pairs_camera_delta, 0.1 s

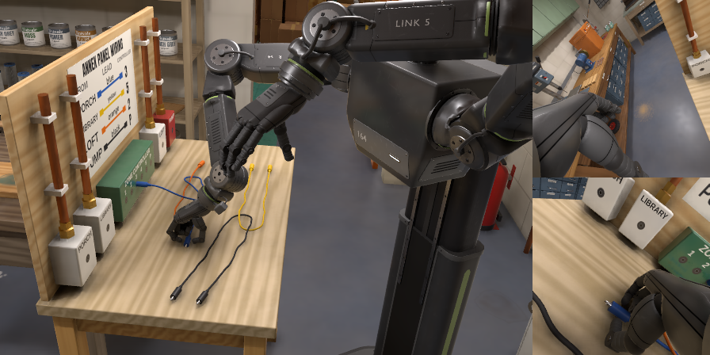R -191 159 1238, -4 93 37, -100 -6 4, 13, tips 14 21 91, 14 58 91, 5 37 62, -8 34 55, -18 34 49. L -12 -25 737, -4 88 47, 91 -17 39, 81, tips 13 10 103, 18 -89 104, 3 -90 105, -11 -90 102, -24 -88 86. Base. Camera 735, 4 -88 -47

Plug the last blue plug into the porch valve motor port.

R: position x=+0 y=+1 z=+1 rotation rx=-0.1 ry=+0.0 rz=+0.0 grip=+1 thumb thumb_x=+0 thumb_y=-1 thumb_z=+1 index index_x=+0 index_y=+0 index_z=+0 middle middle_x=+0 middle_y=+0 middle_z=+0 ring ring_x=+0 ring_y=+0 ring_z=+0 little little_x=+0 little_y=+0 little_z=-1 | L: position x=+0 y=+0 z=+0 | base forward=+0 left=+0 turn_left=+0.0
